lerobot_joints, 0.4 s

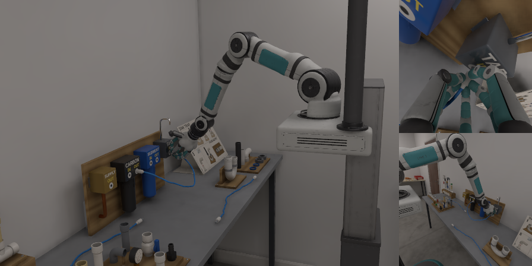R joints 21 59 92 -13 -18 98, 753 -243 193, 70 -19 -69, -25 -97 2, 11, tips 0 -13 145, 21 -7 145, 7 11 146, -8 12 146, -14 -5 146. Torso joints 937. Base. Camera -102 1436 711, 39 -90 -22, -92 -39 -4
{"j1.pos": 20.7, "j2.pos": 59.2, "j3.pos": 91.9, "j4.pos": -13.2, "j5.pos": -17.8, "j6.pos": 97.6, "grip.pos": 7, "thumb_x.pos": 0.0, "thumb_y.pos": -12.8, "thumb_z.pos": 145.5, "index_x.pos": 20.8, "index_y.pos": -7.2, "index_z.pos": 145.3, "middle_x.pos": 6.7, "middle_y.pos": 11.0, "middle_z.pos": 146.4, "ring_x.pos": -8.0, "ring_y.pos": 12.0, "ring_z.pos": 146.3, "little_x.pos": -13.5, "little_y.pos": -5.4, "little_z.pos": 146.3, "t1.pos": 936.8, "forward.pos": 0.0, "left.pos": 0.0, "turn_left.pos": 0.0}

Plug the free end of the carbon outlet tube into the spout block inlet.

{"j1.pos": 22.3, "j2.pos": 61.5, "j3.pos": 93.3, "j4.pos": -17.7, "j5.pos": -31.9, "j6.pos": 100.0, "grip.pos": 0, "thumb_x.pos": 0.0, "thumb_y.pos": 1.0, "thumb_z.pos": 137.5, "index_x.pos": 3.0, "index_y.pos": -0.8, "index_z.pos": 134.6, "middle_x.pos": -5.1, "middle_y.pos": -7.2, "middle_z.pos": 132.4, "ring_x.pos": 4.3, "ring_y.pos": -6.1, "ring_z.pos": 133.1, "little_x.pos": 6.7, "little_y.pos": 2.4, "little_z.pos": 133.1, "t1.pos": 937.0, "forward.pos": 0.0, "left.pos": 0.0, "turn_left.pos": 0.0}
